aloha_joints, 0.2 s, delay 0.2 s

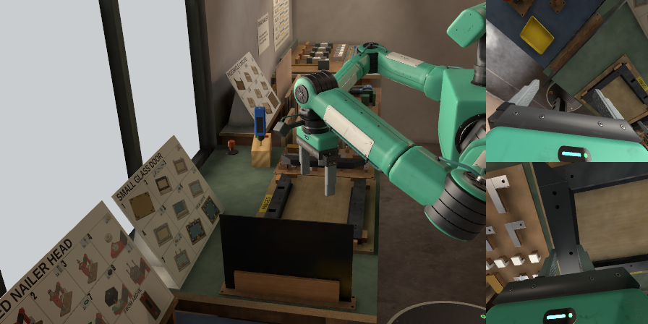R joints 101 44 -106 116 -87 79 -110, 515 -179 90, 1 0 -100, -1 100 0, 40. L joints 118 74 -91 111 -72 111 -106, 463 421 307, -1 0 -100, 56 -83 0, 110. Torso joints 570. Base. Camera 342 1461 821, 25 -88 -41, -97 -25 -6
[2.056, 1.287, -1.584, 1.936, -1.263, 1.942, -1.844, 1.00, 1.764, 0.769, -1.855, 2.016, -1.518, 1.374, -1.925, 0.36, 0.570, 0.000, 0.000, 0.000]

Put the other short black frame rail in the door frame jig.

[2.056, 1.287, -1.584, 1.937, -1.263, 1.942, -1.844, 1.00, 1.711, 0.763, -1.878, 2.012, -1.578, 1.335, -1.912, 0.27, 0.570, 0.000, 0.000, 0.000]
